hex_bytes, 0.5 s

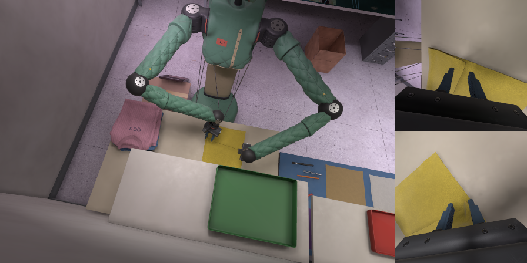R 129 1361 504, -15 93 -33, -82 7 57, 34. L 357 1366 424, 8 90 44, -17 44 -88, 34. Camera 1434, 3 93 38, 100 -4 0

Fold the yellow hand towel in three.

8028157FC800800800B007F07F57F5800800800B12
